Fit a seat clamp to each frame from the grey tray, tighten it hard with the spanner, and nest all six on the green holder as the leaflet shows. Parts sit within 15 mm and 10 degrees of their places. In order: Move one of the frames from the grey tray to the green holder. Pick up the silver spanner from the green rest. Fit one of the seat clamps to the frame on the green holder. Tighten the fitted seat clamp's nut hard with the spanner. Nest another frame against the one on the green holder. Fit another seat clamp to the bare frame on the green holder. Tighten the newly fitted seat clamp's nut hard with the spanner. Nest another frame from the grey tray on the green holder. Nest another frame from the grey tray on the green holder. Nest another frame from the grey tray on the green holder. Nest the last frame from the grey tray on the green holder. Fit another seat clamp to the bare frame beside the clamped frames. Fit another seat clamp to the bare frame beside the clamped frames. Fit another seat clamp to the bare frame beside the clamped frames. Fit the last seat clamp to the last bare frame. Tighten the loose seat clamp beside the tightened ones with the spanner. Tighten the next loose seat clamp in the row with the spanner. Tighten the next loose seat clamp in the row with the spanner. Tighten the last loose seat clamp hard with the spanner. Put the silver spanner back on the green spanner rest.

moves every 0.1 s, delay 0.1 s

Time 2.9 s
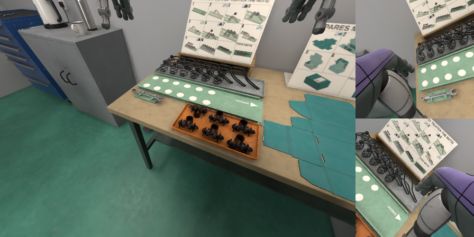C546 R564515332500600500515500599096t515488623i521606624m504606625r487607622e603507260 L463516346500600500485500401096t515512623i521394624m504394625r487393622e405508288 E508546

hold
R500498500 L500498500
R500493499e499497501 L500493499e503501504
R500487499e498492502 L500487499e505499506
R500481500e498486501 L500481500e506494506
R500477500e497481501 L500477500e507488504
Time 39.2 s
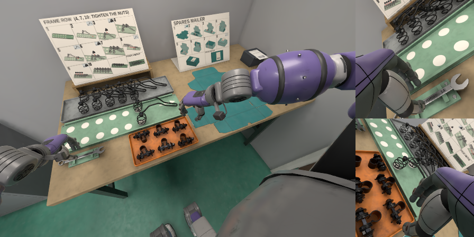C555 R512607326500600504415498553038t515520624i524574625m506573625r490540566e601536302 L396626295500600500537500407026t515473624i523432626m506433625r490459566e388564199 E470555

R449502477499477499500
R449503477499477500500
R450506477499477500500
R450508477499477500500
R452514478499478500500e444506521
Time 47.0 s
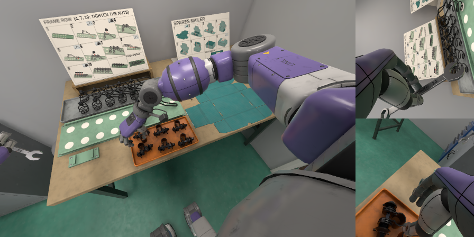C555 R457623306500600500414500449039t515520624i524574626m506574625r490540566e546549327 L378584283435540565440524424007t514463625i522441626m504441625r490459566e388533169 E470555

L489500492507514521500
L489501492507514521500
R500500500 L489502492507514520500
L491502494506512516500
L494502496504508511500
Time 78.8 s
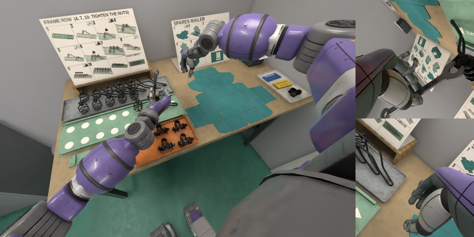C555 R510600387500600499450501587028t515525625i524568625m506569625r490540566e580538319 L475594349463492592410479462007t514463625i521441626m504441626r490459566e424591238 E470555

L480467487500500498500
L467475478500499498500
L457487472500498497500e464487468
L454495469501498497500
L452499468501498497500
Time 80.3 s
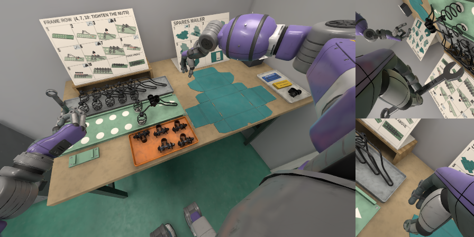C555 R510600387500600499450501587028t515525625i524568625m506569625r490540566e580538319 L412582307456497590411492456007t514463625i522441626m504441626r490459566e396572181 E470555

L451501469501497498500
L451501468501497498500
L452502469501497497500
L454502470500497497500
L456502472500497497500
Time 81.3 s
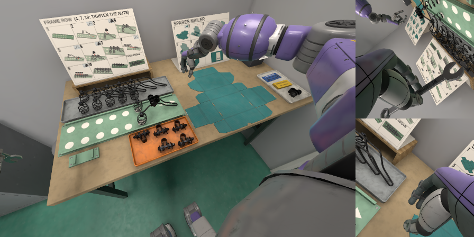C555 R510600387500600499450501587028t515525625i524568625m506569625r490540566e580538319 L371583279451501587413500451007t514463625i522441626m504441626r490459566e406569161 E470555

hold
L500500500
B501501502
B502505510
B505511522
B508518535
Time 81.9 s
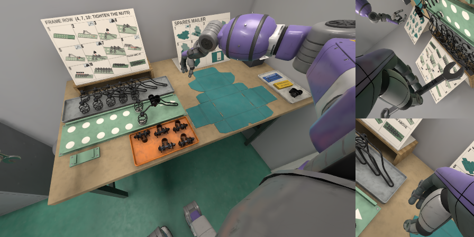C555 R510600387500600499450501587028t515525625i524568625m506569625r490540566e579538319 L370583279450500587413500450007t514463625i522441626m504441626r490459566e405570161 E470555

B510524546
B512529555
B513533562
B514536569
B514538571
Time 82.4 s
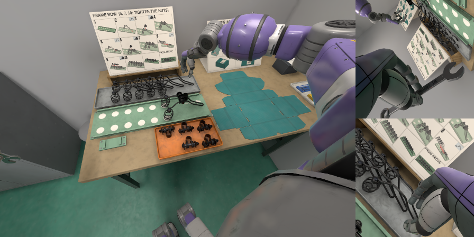C555 R510600387500600499450501587028t515525625i524568625m506569625r490540566e575538321 L371583279451500587413500451007t514463625i522441626m504441626r490459566e405570158 E470555

B514537571
R501500499501500500500 B514536568
B513533564
B512531558
B510526550
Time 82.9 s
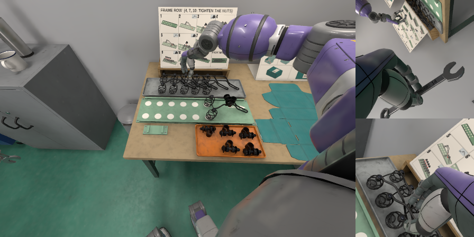C555 R511600387500600500450500587028t515525625i524568625m506569625r490540566e580538319 L371583279451501587413500451007t514463625i522441626m504441626r490459566e406570161 E470555

R501499500 B508520540
B506513527
B504507514
hold
hold
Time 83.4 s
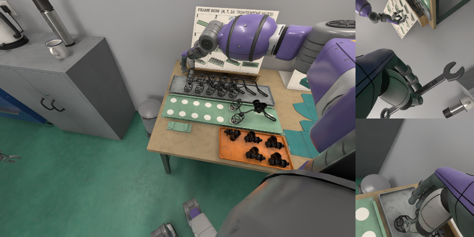C555 R511600387500600500450500587028t515525625i524568625m506569625r490540566e580538320 L371583279451500587413500451007t514463625i522441626m504441626r490459566e406570161 E470555

hold
hold
hold
R501501502500503500500t500497500i500503500m500503500
R503501504501508500500t500492500i500508500m500508500
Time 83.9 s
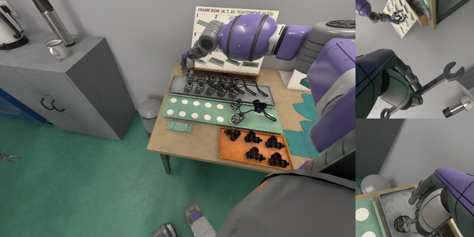C555 R511600387500600500450500587028t515525625i524568625m506569625r490540566e580538319 L371583279451500587413500451007t514463625i522441626m504441626r490459566e406570161 E470555

R505503508502515500500t500487500i500514500m500513501
R506505511503521500500t500483500i500517500m500516501
R507506514503525500500t500482500i500518500m500518500
R508506515503528499500t500481500i500517500m500518500
R510507516504530499500t500482498i500513500m500518499
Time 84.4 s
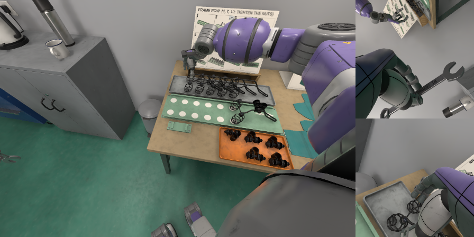C555 R513602392500600503477497597065t515507625i524588626m506587626r490540566e577540320 L371583279451500587413500451007t514463625i522441626m504441626r490459566e406570161 E470555

R509508516504530500500i500508500
R509510517504530500500i500507499e474506509
R509512517504531499500e469506510
R508513515504528499500m500501500
R507515512503524499500
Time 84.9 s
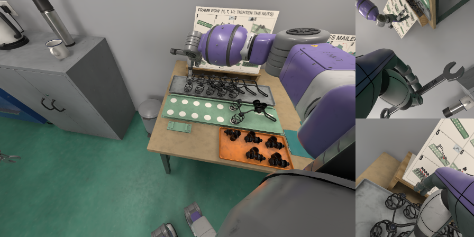C555 R518606400503600508526492596096t515490623i524604625m506605625r490540566e565544325 L371583279450500587413500450007t514463625i522441626m504441626r490459566e406570161 E470555

R505514508502516499500
R502514504501509499500
R501508502
hold
hold
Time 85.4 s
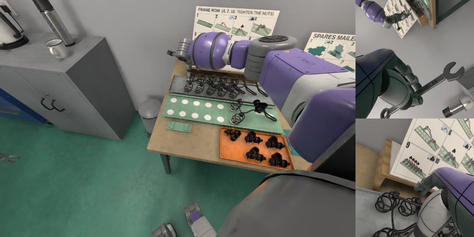C555 R521612404507599510555488583096t515489623i524605624m506605625r490540566e555548326 L371583279450501587413500450007t514463625i522441626m504441626r490459566e406569160 E470555

hold
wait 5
R500505501
R501512502500500501500
R502521502
R502526503
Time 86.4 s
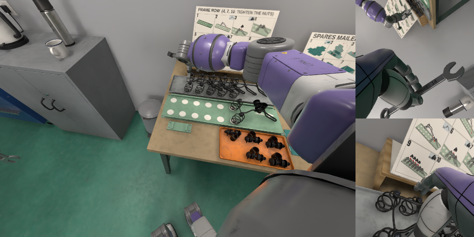C555 R521614405507599510554488583096t515489623i524605624m506605625r490540566e554549326 L371583279451500587413500451007t514463625i522441626m504441626r490459566e406569161 E470555

R501523503
R501515502501501500500
R501508501
hold
R500500500
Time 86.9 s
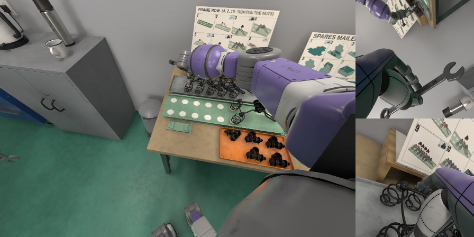C555 R522625406507599510555488582096t515489623i524605624m506605625r490540566e551554325 L371583279451500587413500451007t514463625i522441626m504441626r490459566e406569161 E470555

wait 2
Rt500501501i500499500m500499500
Rt500510501i500494501m500493500
Ri500489500m500488500
Rt500502500i500494500m500489500
Ri500500501m500494500
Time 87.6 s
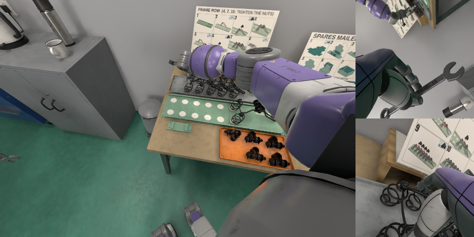C555 R522625406507599511555488582091t515494624i524600625m506599625r490540566e551554325 L371583279451500587413500451007t514463625i522441626m504441626r490459566e406569161 E470555

Rt500516502i499492502m500496500
Rt502539500i499482502m500488500r500500497
Rt503557493i498471500m500478497
Rt504562489i498468500m500476496r500500497
Rt504559489r500500497
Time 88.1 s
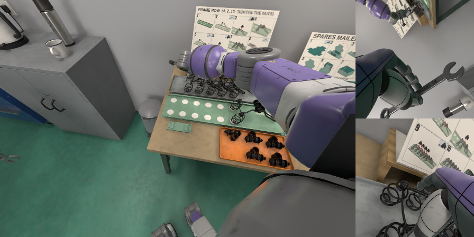C555 R522625406506599510555488582085t514495624i524599625m506592625r490540564e551554325 L371583279451500587413500451007t514463625i522441626m504441626r490459566e406569161 E470555

Rt504552493i499472501m500485499
Rt503547495i499475501m500488499r500500497
Rt502542497i499478502m500490500r500501497
Rt502538498i499480502m500492500
Rt501535499i499481502m500493500r500501497
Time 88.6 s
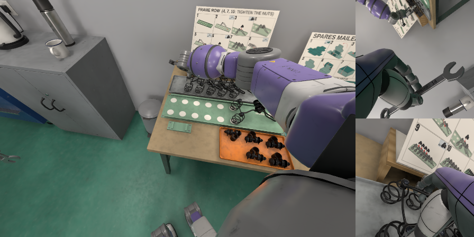C555 R522625406506599510555488582082t515497624i524599625m506589625r490540559e551554325 L371583279451500587413500451007t514463625i522441626m504441626r490459566e406569161 E470555

Rt501532500i499482502m500493500r500501498
Rt500515501i500492501m500496500r500500499
Rt500501500i500500501m500499500r500499502
Rt500499500i500501500m500501500r500499502
Ri500502500m500501500
Rt500499501i500502500m500502500
Rt500499501i500503500m500503500
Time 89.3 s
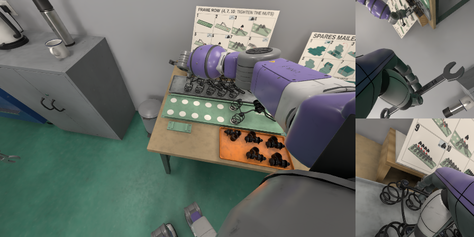C555 R522625406506599510555488582088t515493624i524601625m506591625r490541559e551554325 L371583279451500587413500451007t514463625i522441626m504441626r490459566e406569160 E470555

Rt500494499i500505499m500515500r500500503
Rt500494498i500503499m500516499r500500505
Rm500515498r500500506
Rt500499499m500503499
R500497500t500502501i500499501m500497501
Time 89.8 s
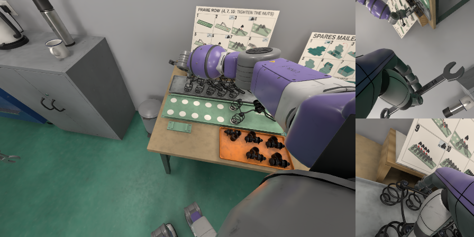C555 R522625406506599511555488582096t515487623i524606624m506607625r490541562e551554325 L371583279451500587413500451007t514463625i522441626m504441626r490459566e406569161 E470555

R500492499r500500501
R499483498
R499475497499500500500m500499500e509485503
R499474497e508484503
R499481498
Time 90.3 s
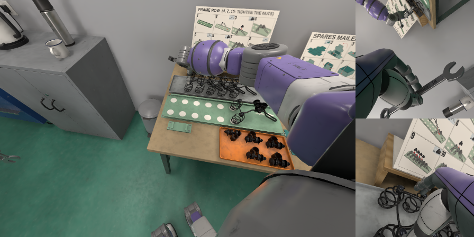C555 R521618405506599510555488583096t515488623i524605624m506606626r490541565e553551326 L371583279451500587413500451007t514463625i522441626m504441626r490459566e406569161 E470555

R499490499
hold
hold
hold
hold
R501505501
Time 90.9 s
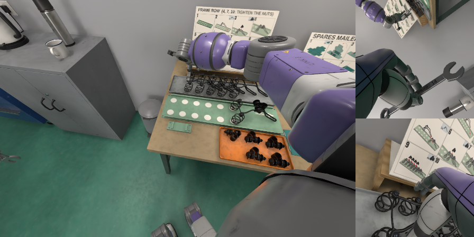C555 R521613405507599510555488583096t515489623i524605624m506605625r490541565e555548326 L371583279451500587413500451007t514463625i522441626m504441626r490459566e406570161 E470555

R501512502
R501521503
R501526504501501500500
R502522504
R501515502
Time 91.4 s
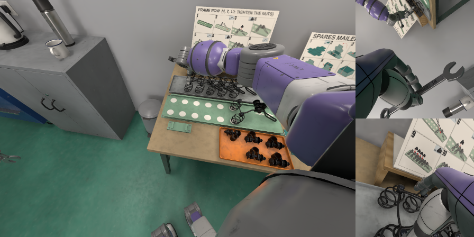C555 R522622406507599510556488582096t515489623i524605624m506605625r490541565e551552326 L371583279451501587413500451007t514463625i522441626m504441626r490459566e406570161 E470555

R501508501
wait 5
R501500500
Rt501501500
hold
hold
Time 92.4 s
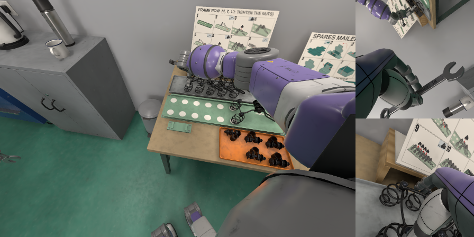C555 R522625407507599510556488582096t515488623i524605624m506605625r490541565e550554325 L371583279451500587413500451007t514463625i522441626m504441626r490459566e406570161 E470555

hold
Rt499499500
Rt499501501i500498501
Rt499509501i500492501m500494500
Rt500504501i500487501m500489500
Ri500493501m500488500
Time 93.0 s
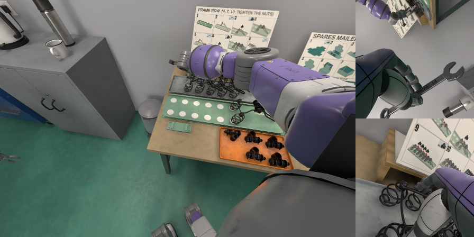C555 R522625407507599510556488582096t515489623i524604625m506605625r490541565e550554325 L371583279451500587413500451007t514463625i522441626m504441626r490459566e406570161 E470555

Rt500515503i499498501m500498501
R500500500t502540502i499491502m500491500r500500498
Rt503559495i498477503m500482498r500500497
Rt503557493i498469503m500477497
Rt503557490i498466502m500475497r500500497
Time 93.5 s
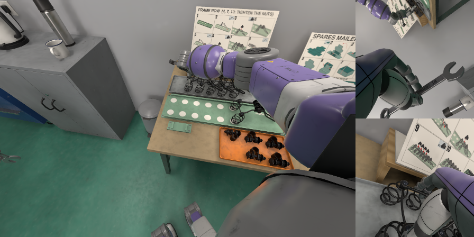C555 R522625407506599510556488582087t515497625i524602625m506595626r490541565e550554326 L371583279451500587413500451007t514463625i522441626m504441626r490459566e406570161 E470555

Rr500500497
Ri498466502m500477497
Rr500501497
hold
hold
R497498501t503558490m499480497r500501498
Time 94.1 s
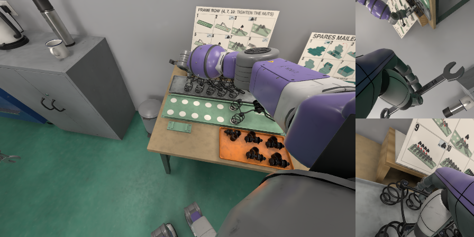C555 R522625407506599510556488582084t515497625i523600626m506592626r490542558e550554325 L371583279451500587413500451007t514463625i522441626m504441626r490459566e406570161 E470555

R493494502500500499500
R486489503
R480484504
R476482504
R475482504
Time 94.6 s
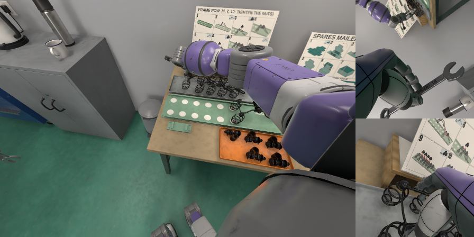C555 R517621408506599510556488582083t514498625i523601625m505591625r490542557e545553326 L371583279451500587413500451007t514463625i522441626m504441626r490459566e406570161 E470555

R475484505
R475484505
R477482504
R478479504
R483474503
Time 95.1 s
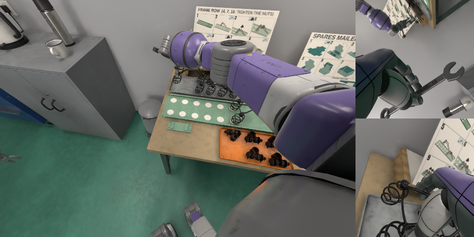C555 R504613410506599510556489582083t514498625i523601625m505591625r490542557e532550326 L371583279450501587413500450007t514463625i522441626m504441626r490459566e406570161 E470555

R489466502
R497460498e510478506
R504457494500500499500e523476507
R513467483t506556490i498466501r500501499e539482506
R523484470e554492503
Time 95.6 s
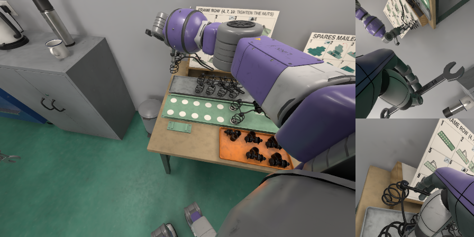C555 R500593409507599510556488582083t513498625i523601625m505591625r490542557e533541328 L371583279451500587413500451007t514463625i522441626m504441626r490459566e406569161 E470555

R531495461e561497498
R534500457e560500493
R534500455e556499489
R534500454499499500500t504554491i498467502m500483498e552498486
R534500454e548497484
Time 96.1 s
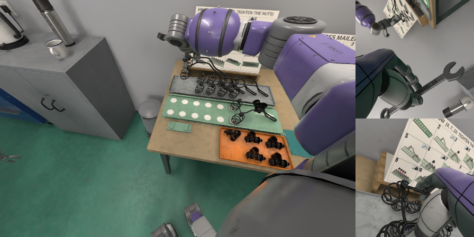C555 R516591389507599511556487582082t515498625i523601625m505590625r490543556e562539326 L371583279451500587413500451007t514463625i522441626m504441626r490459566e406570161 E470555

R534500455t504553492i499468502e544497482
R534500455e542497479
R534499455e540495477
R532502458e537495476
R529508462
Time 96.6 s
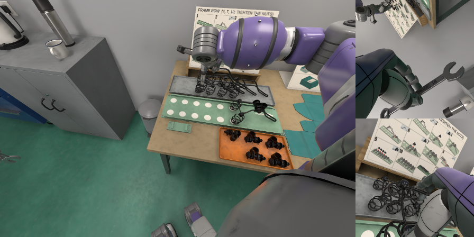C555 R533590366507599511555487583083t515498625i524601625m506590625r490543556e585537316 L371583279451500587413500451007t514463625i522441626m504441626r490459566e406569161 E470555

R521511472
R511514485
R504512495
hold
hold
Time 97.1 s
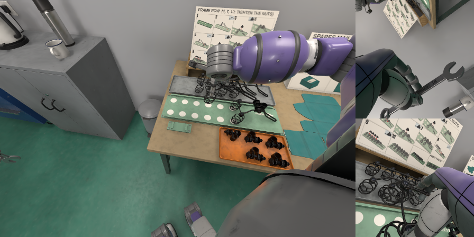C555 R541596356507599510555488583083t515498625i524601625m506590625r490543556e595537309 L371583279451500587413500451007t514463625i522441626m504441626r490459566e406570161 E470555

Rt503552492i498468502m500483499
hold
R500501499500500501500
R500504497500499504500
R501511496500499505500t504553492i498467502m500482498
R501522497
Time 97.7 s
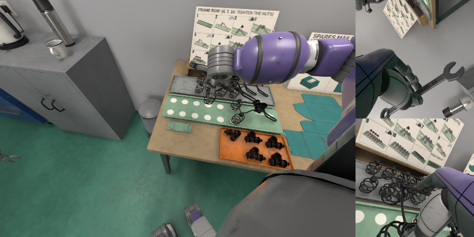C555 R541597356504599510555489583083t514498625i524601625m506591626r490543556e596537308 L371583279451501587413500451007t514463625i522441626m504441626r490459566e406570161 E470555

R504530499
R508531499
R514526497
R522522495
R526518495
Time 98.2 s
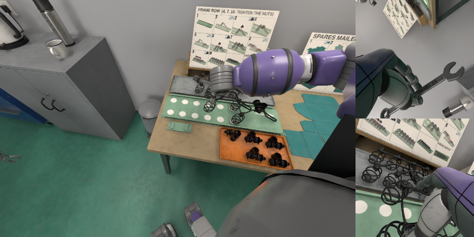C555 R544612355502600509555491583083t514498625i524601625m506591625r490543556e597540306 L371583279451501587413500451007t514463625i522441626m504441626r490459566e406570161 E470555

R529517495
R528516495
R528516495
R524515495
R517511496
